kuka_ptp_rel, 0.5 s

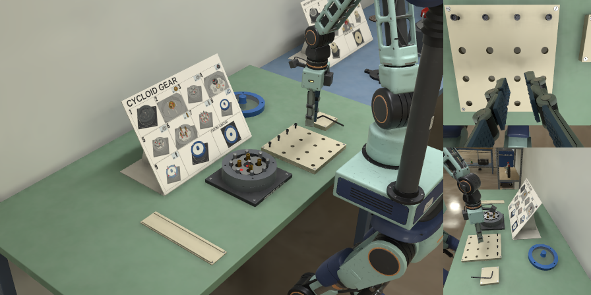R joints 34 17 13 130 -6 34 -32, 361 -130 96, 0 0 -100, 28 -96 0, 25. Torso joints 375. Base. Camera -501 1307 1064, 55 -63 -55, -76 -65 0

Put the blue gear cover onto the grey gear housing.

PTP_REL {A1 -0.18, A2 0.00, A3 -0.02, A4 0.00, A5 -0.11, A6 0.00, A7 0.26}
SET_base({forward -0.3, left -75.6, turn_left -0.09})
